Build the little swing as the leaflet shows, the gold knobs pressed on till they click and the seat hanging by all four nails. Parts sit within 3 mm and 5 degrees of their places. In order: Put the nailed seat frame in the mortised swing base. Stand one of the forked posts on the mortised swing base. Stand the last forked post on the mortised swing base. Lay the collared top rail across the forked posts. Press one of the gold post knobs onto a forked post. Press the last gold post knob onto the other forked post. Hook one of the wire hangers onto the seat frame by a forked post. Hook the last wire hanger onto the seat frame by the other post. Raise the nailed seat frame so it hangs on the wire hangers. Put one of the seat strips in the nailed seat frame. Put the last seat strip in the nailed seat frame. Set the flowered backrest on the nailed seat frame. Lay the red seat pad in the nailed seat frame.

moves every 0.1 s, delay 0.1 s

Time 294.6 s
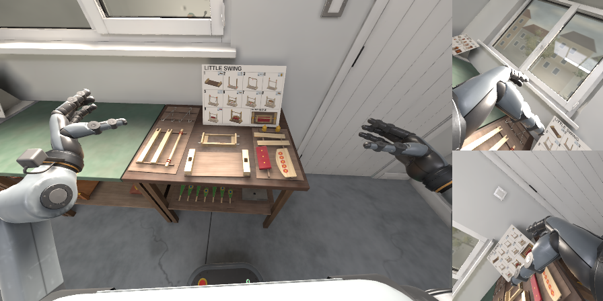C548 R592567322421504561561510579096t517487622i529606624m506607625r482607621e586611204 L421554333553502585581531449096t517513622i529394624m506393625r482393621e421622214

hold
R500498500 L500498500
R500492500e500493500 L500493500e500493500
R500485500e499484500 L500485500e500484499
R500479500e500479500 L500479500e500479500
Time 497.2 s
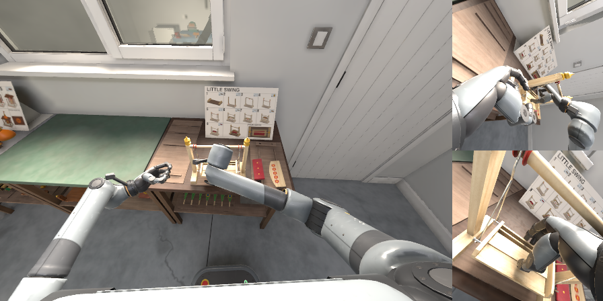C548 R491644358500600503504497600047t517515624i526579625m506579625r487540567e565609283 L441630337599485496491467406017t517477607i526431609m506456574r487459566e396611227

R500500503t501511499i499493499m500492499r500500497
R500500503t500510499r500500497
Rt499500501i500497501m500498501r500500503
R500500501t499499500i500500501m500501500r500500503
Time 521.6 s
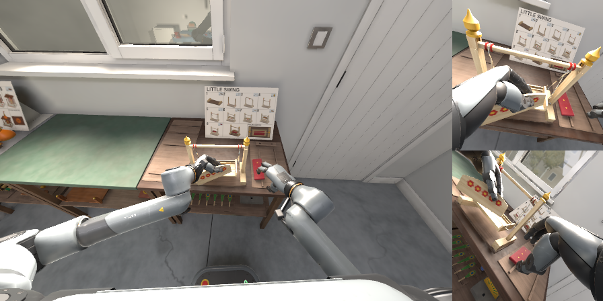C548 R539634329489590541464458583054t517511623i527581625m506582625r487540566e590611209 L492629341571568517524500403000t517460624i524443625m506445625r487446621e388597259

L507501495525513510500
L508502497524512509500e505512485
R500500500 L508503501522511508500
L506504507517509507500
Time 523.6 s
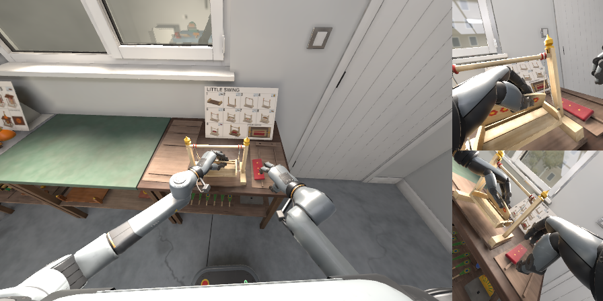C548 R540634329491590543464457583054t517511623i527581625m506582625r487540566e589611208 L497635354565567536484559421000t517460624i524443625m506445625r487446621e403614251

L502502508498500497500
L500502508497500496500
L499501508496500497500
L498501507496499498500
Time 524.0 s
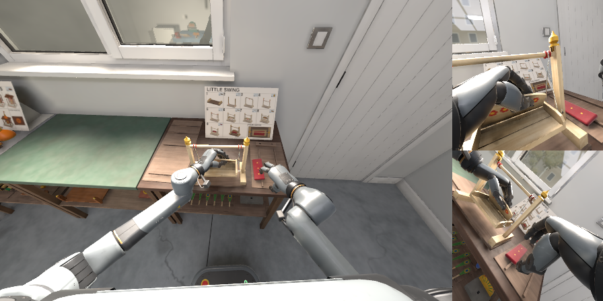C548 R540634329491590543464457583054t517511623i527581625m506582625r487540566e589611208 L498635357568565533486556418000t517461624i524444625m506445624r487446621e405614254

L498500505496499498500
L499500502
L500499501
hold
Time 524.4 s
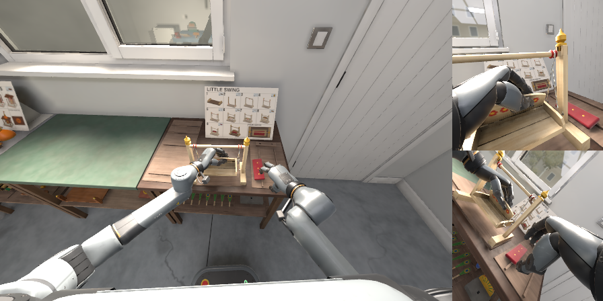C548 R540634329491590543464457583054t517511623i527581625m506582625r487540566e589611208 L497635358569565532488553416000t517461624i524444625m506445624r487446621e404613256

hold
hold
hold
hold
L501500501497500501500
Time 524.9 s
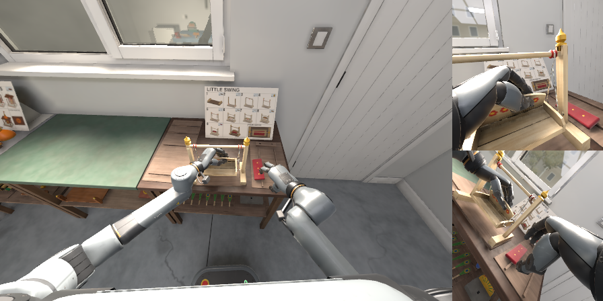C548 R540634329491590543464457583054t517511623i527581625m506582625r487540566e589611208 L497635358569565532488553416000t517461624i524444625m506445624r487446621e404613256

L502500503495500501500
L501499504494500501500e483476526
L500500503493500501500e484473526
L499499503492500500500
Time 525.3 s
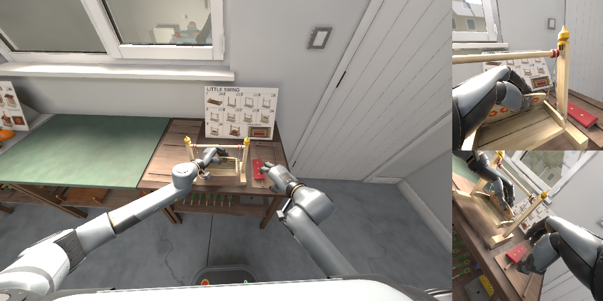C548 R540634329491590543464457583054t517511623i527581625m506582625r487540566e589611208 L498635360567569526487545412000t517461624i524444625m506445624r487446621e397603266

L500500503492500500500
L500500503493500501500
L500499503493500501500
L500500503492500500500
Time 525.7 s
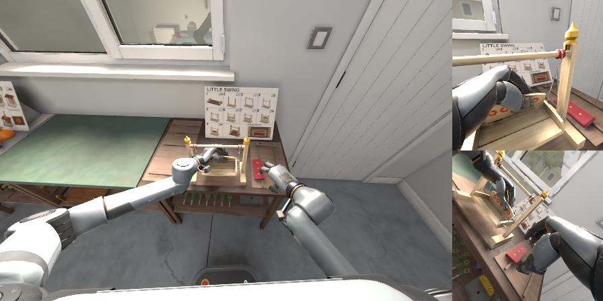C548 R540634329491590543464457583054t517511623i527581625m506582625r487540566e589611208 L498635361567572518487535407000t517461624i524444625m506445624r487446621e394594274

L500500503492500500500
L500500503492500500500
L500501503493500501500
L500501503493500501500
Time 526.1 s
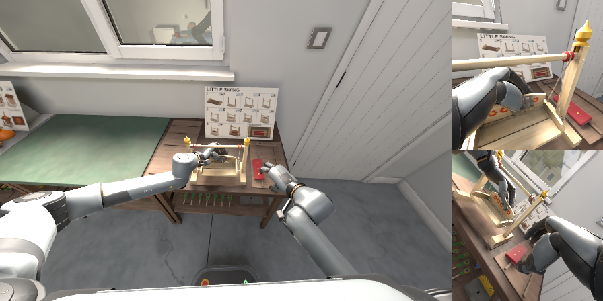C548 R540634329491590543464457583054t517511623i527581625m506582625r487540566e589611208 L497636362567574510488524404000t517461624i524444625m506445624r487446621e394585281

L500502503493500500500
L499502502494500500500
L499502501496500501500
L500501501498500501500
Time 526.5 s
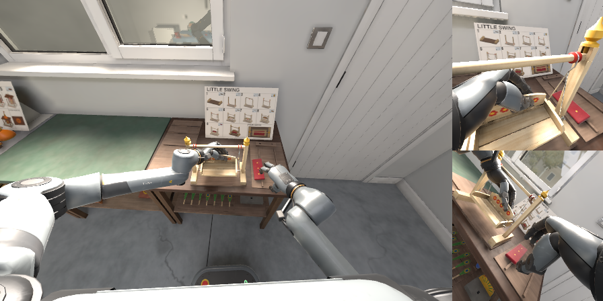C548 R540634329491590543464457583054t517511623i527581625m506582625r487540566e589611208 L497637363566575503488515402000t517461624i524444625m506445624r487446621e394579285

L501501500499500500500
hold
hold
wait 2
L500500500e500508496
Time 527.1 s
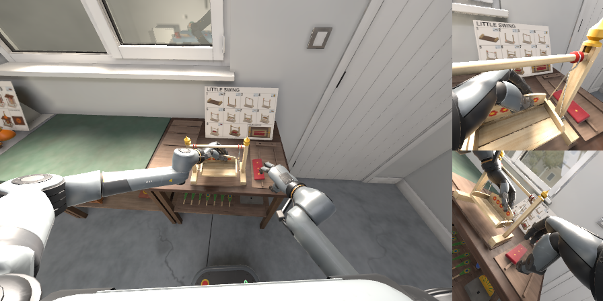C548 R540634329491590543464457583054t517511623i527581625m506582625r487540566e589611208 L497637363567575503488514402000t517461624i524444625m506445624r487446621e395579286

Le500516491
Le500519488
Le502521487
L500501499e504524485
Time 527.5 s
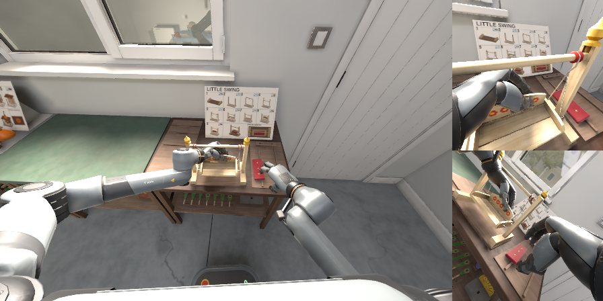C548 R540634329491590543464457583054t517511623i527581625m506582625r487540566e589611208 L497637363567575503488515402000t517461624i524444625m506445624r487446621e395586281

L500501499499500501500e506525484
Le508527483
Le511529482
L500500500501500500500e515531480
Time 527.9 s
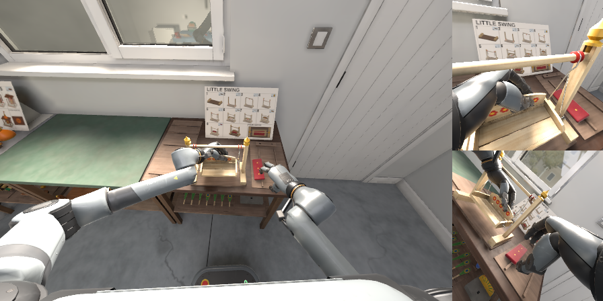C548 R540634329491590543464457583054t517511623i527581625m506582625r487540566e589611208 L497637363566575502488514402000t517461624i524444625m506445624r487446621e398598274

Le519531479
L499500499e524532478
Le530532477
Le536531478
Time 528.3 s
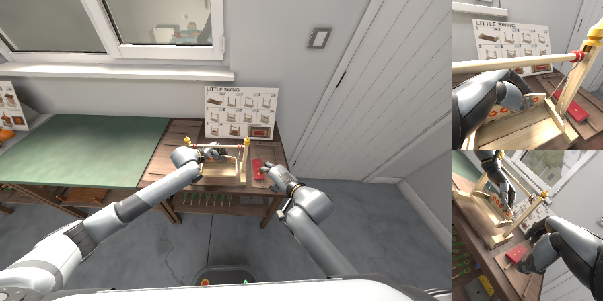C548 R540634329491590543464457583054t517511623i527581625m506582625r487540566e589611208 L497637363567575503488514402000t517461624i524444625m506445624r487446621e408612264

Le541528479
Le547524480
Le547519483
L500501500500501500500e529510491
